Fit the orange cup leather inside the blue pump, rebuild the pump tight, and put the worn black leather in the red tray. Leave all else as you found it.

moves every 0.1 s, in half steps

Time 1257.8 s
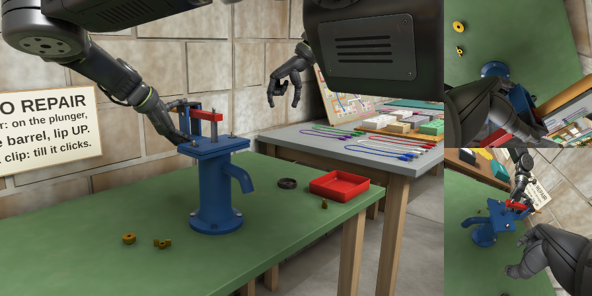C516 R537534460500600500401500515027t513512604i513566606m506537562r492534555l482533550e635485467 L475544461573509568501401513081t516511603i518406602m503407605r490405601l476418589e445489363

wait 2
L501498497500500500500
hold
Lr502520504
hold
Lt499458501i499537505m501524501r501516504
Lt498484503i499516505m501511501r501507502
Lt500501500i500499500m500499500r500499500
Lm500499499r500499499l500499499
Lt499501500i500499499m500499499r500499499l500498499
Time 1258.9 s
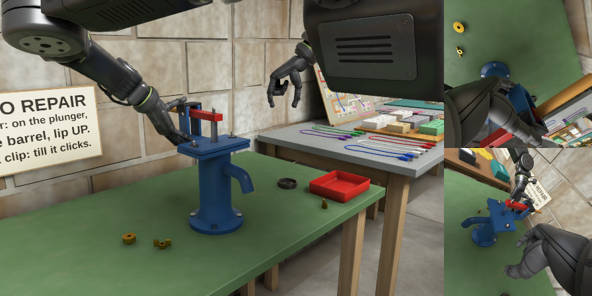C516 R537534460500600500401500515027t513512604i513566606m506537562r492534555l482533550e635485467 L475544460573510568502401513081t517515602i518403601m503405605r490403600l476418589e445489363

Li500499499m500499498r500499499l500497499
Lt500501500i500497498m500497498r500497498l500496498
Lt498507495i500493494m500492493r500495495l500490493
Lt497511491i500490491m500488489r500490492l500486489
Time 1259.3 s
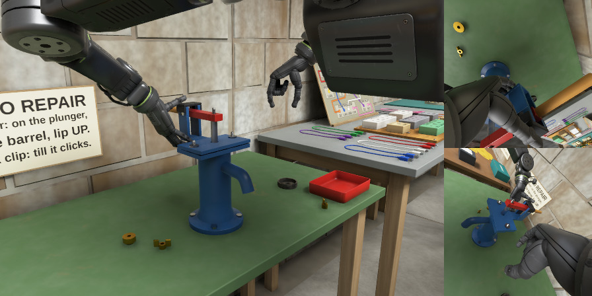C516 R537534460500600500401500515027t513512604i513566606m506537562r492534555l482533550e635485467 L475544460573510568501401513081t516518600i518400598m503401601r490400597l476413586e445489362

Lt496514489i500489491m500488489r500488490l499484487
Lt498510490i500493494r500492493
Lt499504495
Lm500499500l499496496
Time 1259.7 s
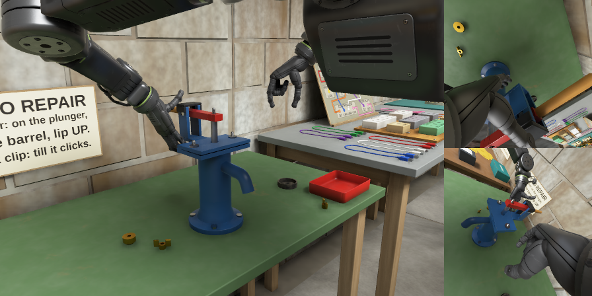C516 R537534460500600500401500515027t513512604i513566606m506537562r492534555l482533550e635485467 L475544460573510568501401513081t513531589i518390590m503389590r490389588l475399575e445489363

L488496486498500496500l499496496
L471496471l499497496
L453496454498500496500l499498497
L443496446
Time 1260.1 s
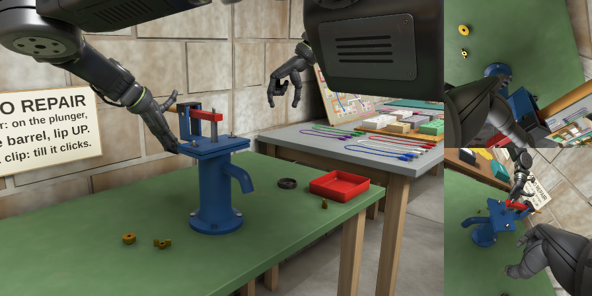C516 R537534460500600500401500515027t513512604i513566606m506537562r492534555l482533550e635485467 L471544457573509568500401514081t513531589i518390589m503389591r490389587l475397572e444490359

L434498434
L426498426
L434500430502506506500
L451500440507514512500t500499502i500502502m500503502r500502502l501502503
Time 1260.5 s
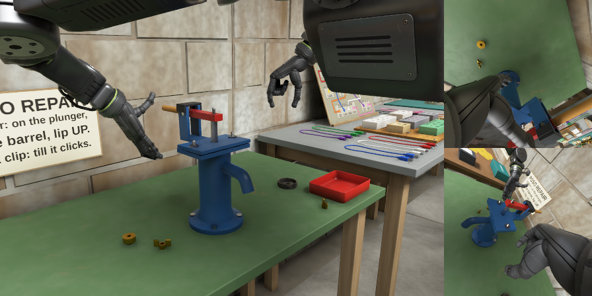C516 R537534460500600500401500515027t513512604i513566606m506537562r492534555l482533550e635485467 L459544445574509567500401513081t513531589i518390589m503389591r490389587l475397572e442490349

L472502458510522520500t500493506i500507506m500508506r500507506l502507507e496488480
L486502471511528526500t500489509i500512509m500513509r500511509l502511510e498490494
L492500482512532530500t500489508i500512509m500512509r500512509l501510509e499488503
L496498484512534530500i500512508m500512508r500512508l500510508
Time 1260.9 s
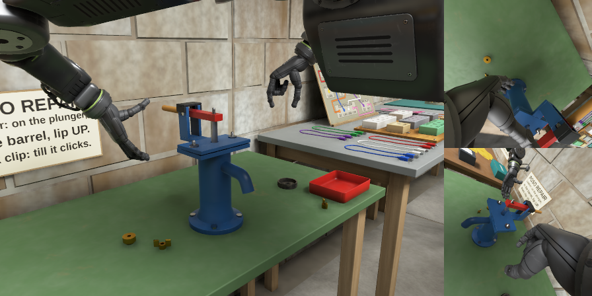C516 R537534460500600500401500515027t513512604i513566606m506537562r492534555l482533550e635485467 L456545440580514558512401507081t512523596i518399597m503399598r490397595l477405580e441488346

L498500484514534529500t500496502i500512506m500512505r500513506l500510506
L499500483514534529500t500496502i500513505m500513503r500513504l500509505
L499500483515534531500t500494503i500512503m500511501r500512502l500503502
L501498482513532531500t500492504r500506500l500503502
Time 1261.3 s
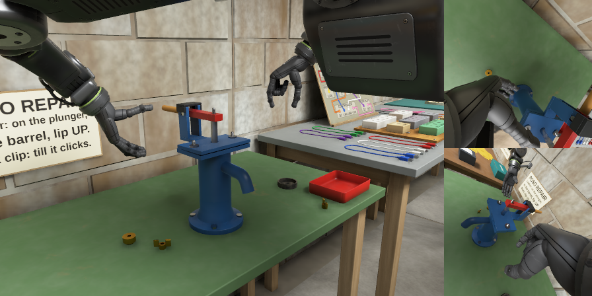C516 R537534460500600500401500515027t513512604i513566606m506537562r492534555l482533550e635485467 L455545436587526541532405493081t512515601i518416605m503416605r490416602l476417588e441487345

R519506499 L502498484513532531500t500492503r500503500l500502501
R541516500 L501500482512532530500t500489502r500501500l500501501
R571532503 L503500481512534530500t500490502i500506500m500504500
R591544506 L505500481514534529500t500499500i499500500m500501500l500499500
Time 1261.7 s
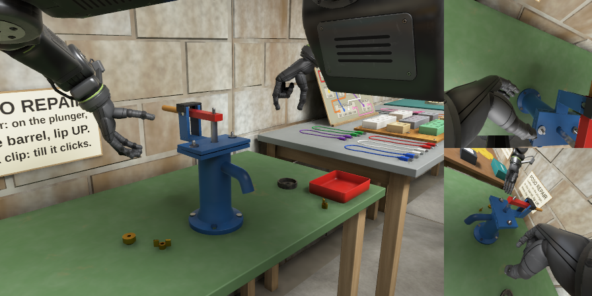C516 R541536460500600500401500515027t513512604i513566606m506537562r492534555l482533550e640485464 L455546433588538528544412481073t513505604i518420605m503419605r490418602l476419589e440485344

R601558508 L506500482515534531500t500499500i500499500
R600570506 L504500483515534531500i500497500
R591582506 L504500483512532530500
R578594505 L503500481512532530500t500499500
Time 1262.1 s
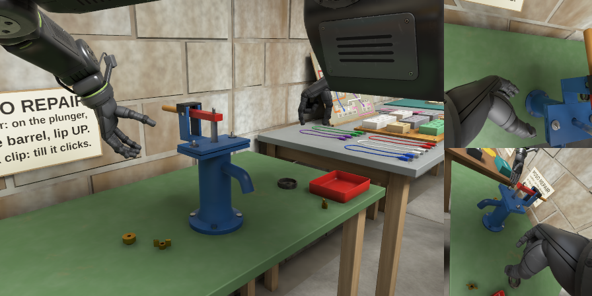C516 R559548462499600500401499514027t513512604i513566606m506537562r492534555l482533550e654485455 L455546430583554513554425462070t513502604i518420605m503420605r490419602l477419590e440484342

R562606505500502500500 L503500481512532530500e498484490
R546614503 L503500481514534529500
R530620500 L503500481514534529500
R517622499500502500500 L505500481514534529500
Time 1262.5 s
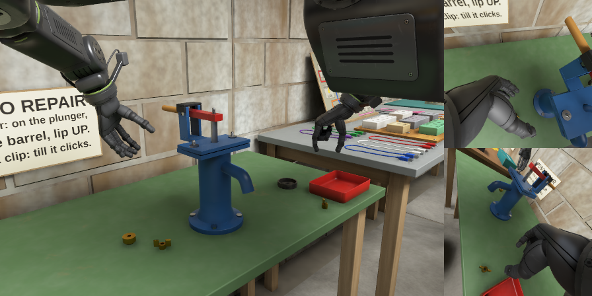C516 R568567463499600499401499515027t513512604i513566606m506537562r492534555l482533550e656488452 L455547426574567502557439445070t513502604i518420605m503420605r490419602l477419590e440482339

R507620497 L505502481512532530500
R503618497 L505502481513532531500
R503600497502502499500e465554510 L505500481515532531500
R501578497 L505500481514534529500
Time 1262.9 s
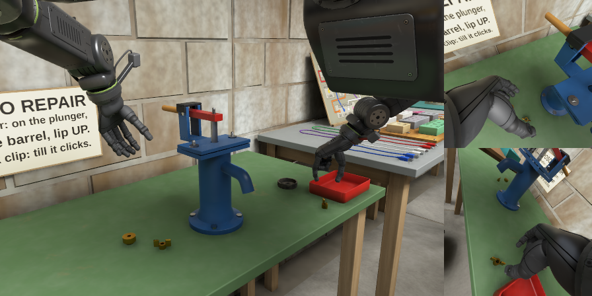C516 R569587463499600499401499516027t513512604i513566606m506537562r492534555l482533550e651498454 L456548423561579495555454430070t513502604i518420605m503420605r490419602l477419590e440481336

R501548497 L505500481514534529500
R501522497500502500500 L508502482512534530500
R501506497 L508504482512532530500
L508504482512532530500
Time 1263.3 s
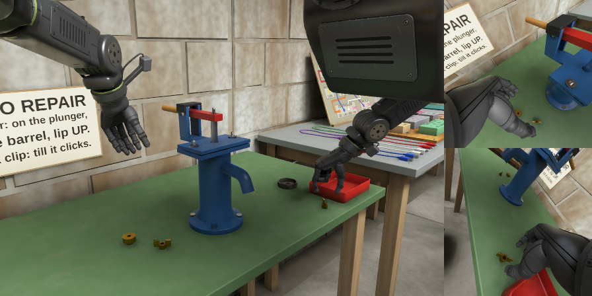C516 R569594463499600499401500517027t513512604i513566606m506537562r492534555l482533550e649502454 L456549420544589491546469417070t513502604i518420605m503420605r490419602l477419590e440481332

L507506484514534529500
L507506484514534529500
L507508484514534529500
L508508484514532529500
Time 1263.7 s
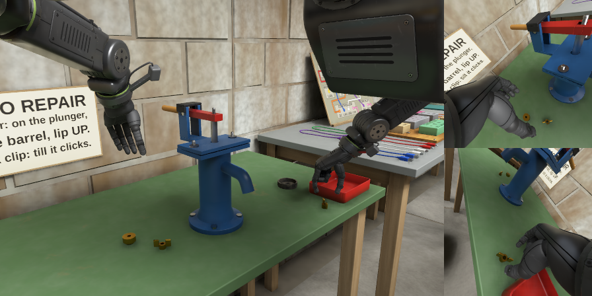C516 R569594463500600499402500517027t513512604i513566606m506537562r492534555l482533550e649502454 L456550418526596492533483407070t513502604i518420605m503420605r490419602l477419590e441482328

L508508484515532531500
L509508485512532530500t500498500i500501500m500502500r500501500l500502501
L508516484511530528500t500493500i500507500m500508500r500507500l500507502
L511530478510528524500t500488500i500512500m500512500r500511500l500512502
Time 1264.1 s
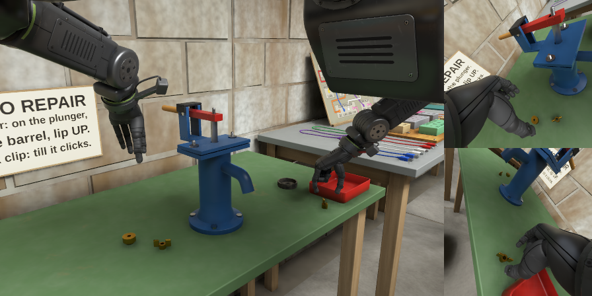C516 R569594463500600499402500517027t513512604i513566606m506537562r492534555l482533550e648502454 L457552415508600496516495401065t513499605i518422605m503423605r490421602l477422591e441482325

L515560479507518517500t500488500i500511500m500512500r500511500l500508501e502516499
L519590483t500496500i500501500m500501500l500503500
L522612491t501479497i500510499m500505499r500505500l500502500
L523624499t500498500i500504500m500502500
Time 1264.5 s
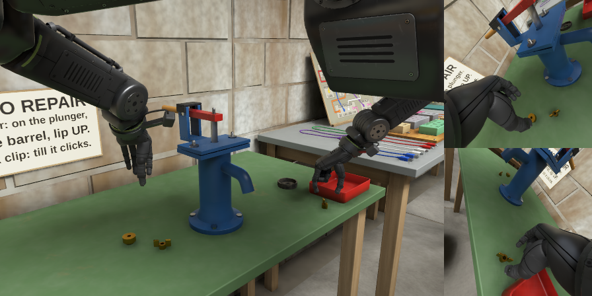C516 R569594463499600499402500517027t513512604i513566606m506537562r492534555l482533550e648502454 L459566413500600499509499400042t513486604i518432605m504431605r490432602l477431592e441487326

L525624503t501485497i500509499m500507499
L526622505t499507501i500498500m500500501
L522604502503498501500
L518582501
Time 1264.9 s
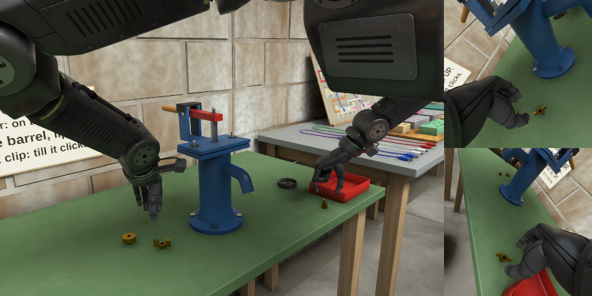C516 R569594463500600499402500517027t513512604i513566606m506537562r492534555l482533550e648502454 L463586414500600499509499400036t512483604i518436605m504435605r490434602l477432592e443499333

L511550500t500504500
L506524500
L502508499500500500500
hold
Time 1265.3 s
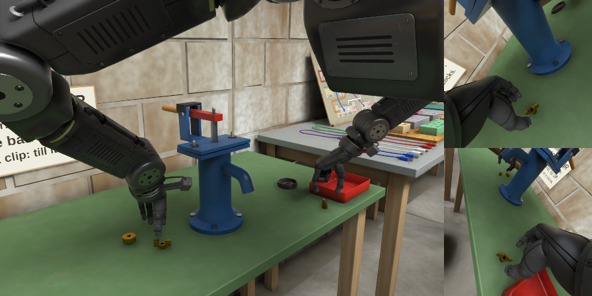C516 R569594463500600499402500517027t513512604i513566606m506537562r492534555l482533550e648502454 L464593414500600499509499400040t512487604i518434605m503434606r490434602l477432592e445504335

hold
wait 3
R498500501 L497498499
hold
hold
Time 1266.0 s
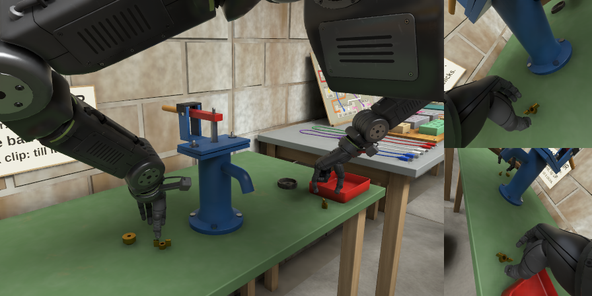C516 R568594463499600499402500517027t513512604i513566606m506537562r492534555l482533550e648502454 L464593414500600499509499400041t512487604i518434605m503434606r490434602l477432592e445504335

hold
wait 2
Lt500504501i499495501m500507496r500503499
Lt500512501i497486501m500522484r500518491l502510499
Lt500519499i496481499m501525472r501530475l504526490
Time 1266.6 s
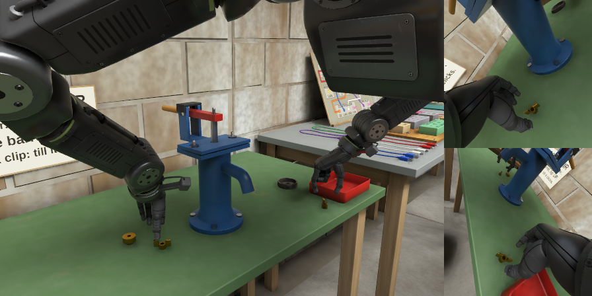C516 R568594463500600499402500517027t513512604i513566606m506537562r492534555l482533550e648502454 L464593414500600499509499400045t512495605i516424606m503450595r490446597l478439591e445504335

Lt500518498i496483498m502520464r502527461l505533471
Lt501512498m501509476r502513465l503522462
Lr501503480l501508471
Lm500500495r500500493
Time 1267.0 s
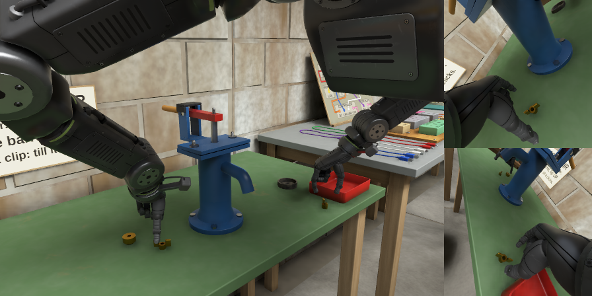C516 R568594463500600499402500517027t513512604i513566606m506537562r492534555l482533550e648502454 L464593414500600499509499400060t513510603i513411604m505464565r492467558l482467553e445504335

Lt500501500r500500497l500500496
hold
hold
R499506498500492500500t500501500i500498500 L503516501500504500500t500499500i500504501e502504514
R498512496500484500500t500502500 L504532505500508500500t500493501i500511501e505514522
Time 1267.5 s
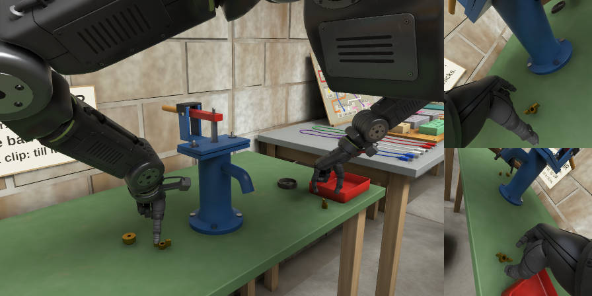C516 R568594463500600499401500517026t513513604i513566606m506537562r492534555l482533550e648502455 L464593414500600499509499400061t513511603i513411604m505463563r492466556l482468551e445504335

R497520497502476499500t500507499i500493499m500500499l500500499 L504542505503508501500t500489501i500516501e507520523
R497524497502474499500t500502500i500497500m499500500l501500500 L503542503503506501500t500485501i500514501e509524518
R497526497502476499500t500503500i500496500 L501536502t500487500i500513500e510524513
R499528498502484499500t500500501i500501500l500500501 L502532499500502500500t500488500i500511500e510522509
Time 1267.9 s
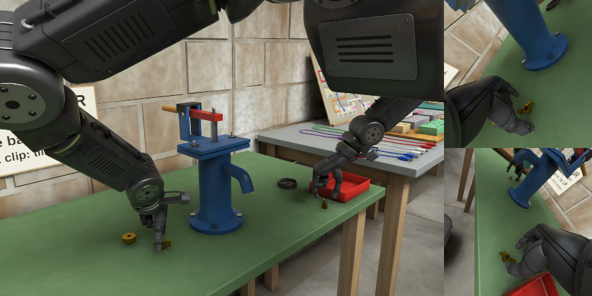C516 R568598462500600500400500502020t513516604i513561605m505537562r492534555l482533550e642500459 L464601415500600500505500400036t513495605i513431606m505463563r492466555l482468551e446507338

R501530497t500501500 L501520497t500488500i500504500
R501530497500496500500 Lt500495500i500504500
R503522497 Lt500498500
R501512497 Lt500497500
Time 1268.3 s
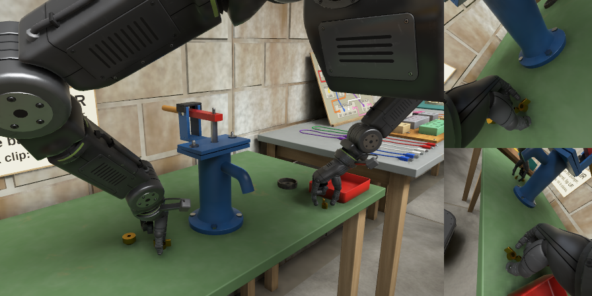C516 R568603462500600500400500498020t513517604i513562605m505537562r492534555l482533550e638502461 L464603415500600500504500400023t513486605i513437605m505463562r492466555l482468551e447509339

Li500504500l501500499
Lt501492499i501509499m500500498r500500498l501499498
Lt500499500i500501500m501500500r499500500l501500500
Rt500502500i500498500m501500500 Lt499499500i499502500m500500501r500500501
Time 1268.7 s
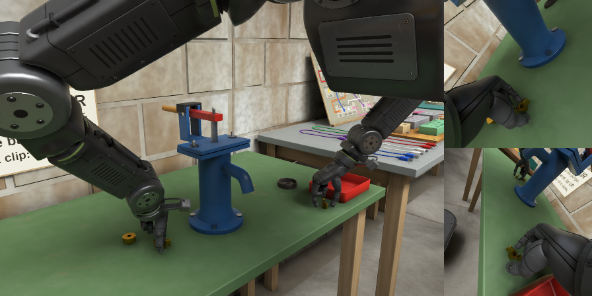C516 R568604462500600500400500498020t513517604i513562605m505537562r492534555l482533550e637502461 L464603415500600500504500400015t513481604i513443605m505463561r492466554l482467549e447509339

Rt500505500i500496500 Lt499497500i499504500m500500501r500500501l500500501
Ri500496500 Li500505500
Rt500504500i500495500 Lt500495500i500505500
Rt500504500i500496500 Lt500496500i500505500
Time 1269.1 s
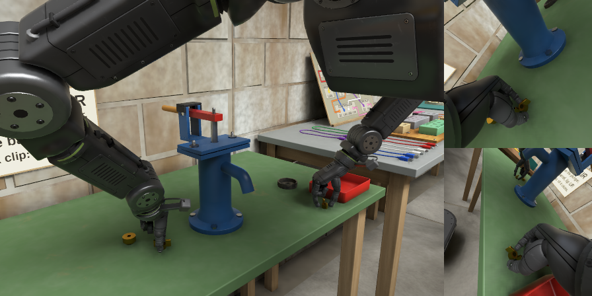C516 R568604462500600500400500498012t513523604i513557605m506537562r492534555l482533550e637502461 L464603415500600500504500400010t513477604i513447605m505464562r492466556l482467550e447509339

Rt500504500i500495500 Lt500496500i500505500
Ri500495500 Lt500496500i501506500
Rt500504500i500495500 Lt500496500
Ri500495500 Li501504498
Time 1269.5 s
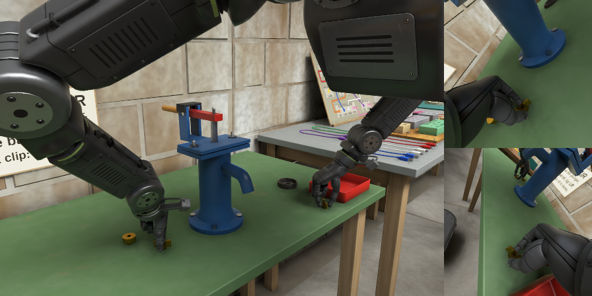C516 R568604462500600500400500498006t513526605i513552606m506537562r492534555l482533550e637502461 L464603415500600500504500400006t512475605i513451606m505464562r492466556l482467550e447509339

Rt500501500i500498500 Lt501492497i501508496m500500497r500500498l500500498
Rt500505498i501494498m500500499l500500499
Rt501510497i502490496m500500497r500500497l501500498 L502500499t501490497i501509497r500500497l501500498
Rt501513495i502488495 Lm500500497l501500498
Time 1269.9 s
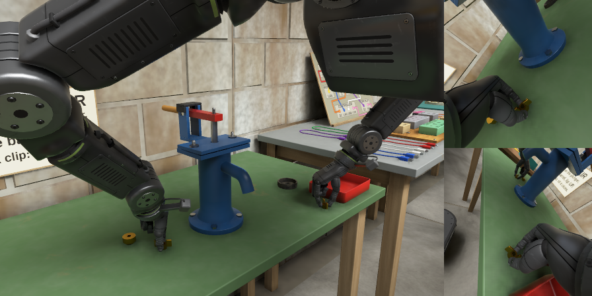C516 R568604462500600500400500498004t513527604i513549605m506537560r492534554l482533549e637502461 L464603415500600500504500400004t513474604i513452605m505463560r492466553l482467548e447509339

Rm500500497l501500498 Lt501490498r500500498
Rt501514496i502488496m500500497r500500498l501500498 Li502510497m500500497r500500498l500500498
Rt501513496r500500498 Lt501490497m500500497r500500498l500500498
Rm500500497r500500498l500500498 Li502511497r500500498
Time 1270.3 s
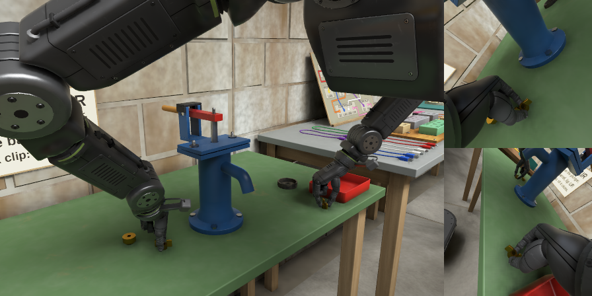C516 R568604462500600500400500498003t513528604i513550605m506537557r492534552l483533547e637502461 L464603415500600500504500400004t513474604i514452605m505463556r492467551l482467546e447509339

Ri502486495r500500498l500500498 Lt501489497m500500498r500500498l500500498
Rm500500498r500500498 Li501511496m500500498r500499498
R499486498m500500498r500500498l500500498 L499486498l500499498
R499462498 L499462498t502488496i502512495m500499498r500499499
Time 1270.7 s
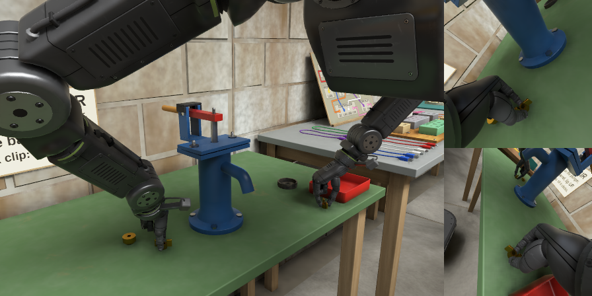C516 R568603462500600500400500498003t513528604i513549605m506537555r492533549l482533545e638502461 L464603415500600500505500400004t513474604i513453606m505463554r492466549l482467544e447509339

R502432499 L500432500
R501404497m500501498r500501499l500501499 L501404497t502487496r499499499l500499499
R501386497 L502386499t501487496
R500376496e549432487 L503376497t501486496i502513495
